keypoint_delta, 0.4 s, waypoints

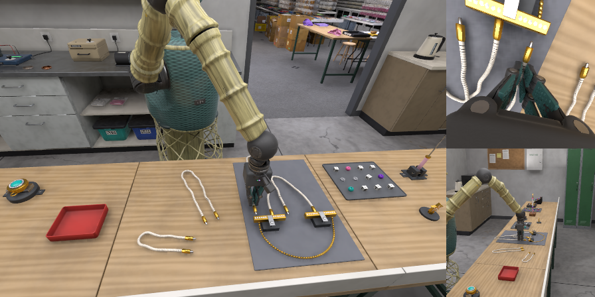R 119 586 477, -1 100 1, -99 -1 -11, 7. Base. Camera 625, 2 61 79, 100 -2 0

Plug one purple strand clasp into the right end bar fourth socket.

R500500498493500499507500501 B500500499
